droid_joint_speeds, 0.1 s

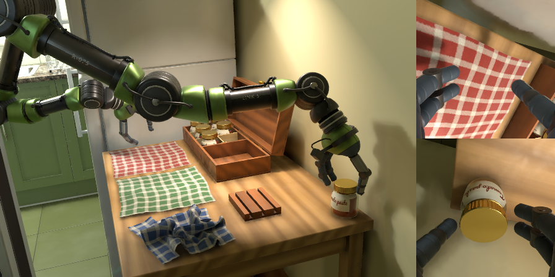R joints 15 50 44 -29 -63 -116, 781 -436 80, 18 7 -98, -37 93 0, 65, tips 0 -42 146, 12 40 146, -12 40 146. L joints -22 -36 139 -46 -56 -128, 371 213 66, 39 13 -91, 86 31 41, 59, tips 0 39 145, 12 -37 147, -12 -37 147. Torso joints 586. Base. Camera 267 -1223 522, 22 92 -33, 96 -26 -7

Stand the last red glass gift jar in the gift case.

[0.00, 0.00, 0.00, 0.00, 0.00, 0.00, 0.49, 0.000, 0.021, 0.000, 0.000, -0.018, 0.000, 0.000, -0.018, 0.000, 0.00, 0.00, 0.00, 0.00, 0.00, 0.00, 0.53, 0.000, 0.000, 0.000, 0.000, 0.000, 0.000, 0.000, 0.000, 0.000, 0.000, 0.000, 0.000, 0.00]
